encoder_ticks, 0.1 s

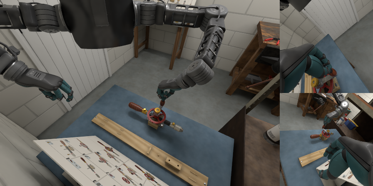R joints 127 70 -126 124 -58 52 141, 415 -192 251, 1 0 -100, 18 98 0, 42, tips 15 18 124, 23 76 125, 6 76 125, -10 40 66. L joints 94 65 -108 107 126 -75 -103, 414 249 136, 9 -7 -99, 68 73 1, 0, tips 16 -47 122, 24 -54 126, 6 -51 124, -10 -41 61. Torso joints 421. Base. Camera 785 28 614, -66 16 -73, 23 97 1
3497,2843,618,3454,1393,2644,3648,42,15,18,124,23,76,125,6,76,125,-10,40,66,3122,2790,821,3266,3478,1199,873,0,16,-47,122,24,-54,126,6,-51,124,-10,-41,61,421,0,0,2048

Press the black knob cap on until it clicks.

3500,2845,619,3455,1393,2648,3649,42,15,18,124,23,75,125,6,76,125,-10,41,65,3118,2789,821,3270,3475,1205,877,0,16,-48,122,23,-49,124,6,-49,124,-10,-41,62,420,0,0,2048
